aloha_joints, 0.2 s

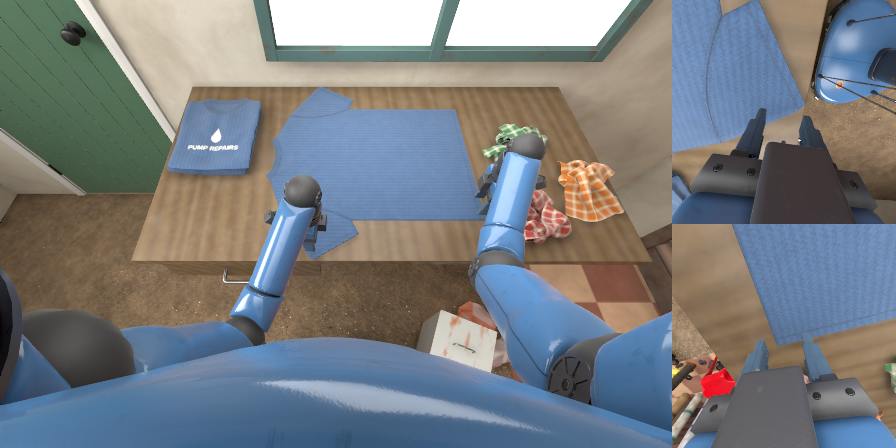R joints 21 31 69 0 -101 -108, 580 -410 867, 0 0 -100, 100 -5 0, 49. L joints -20 6 106 0 -112 -73, 443 86 868, 0 0 -100, -100 5 0, 49. Torso joints 698. Base. Camera 95 3 1605, 47 2 -88, 4 -100 0
[-0.343, 0.110, 1.850, -0.002, -1.957, -1.277, 0.52, 0.370, 0.541, 1.212, 0.000, -1.758, -1.892, 0.52, 0.698, 0.000, 0.000, 0.000]

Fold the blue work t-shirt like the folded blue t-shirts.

[-0.364, 0.113, 1.842, -0.002, -1.952, -1.335, 0.52, 0.393, 0.575, 1.154, 0.004, -1.726, -1.992, 0.52, 0.698, 0.000, 0.000, 0.000]
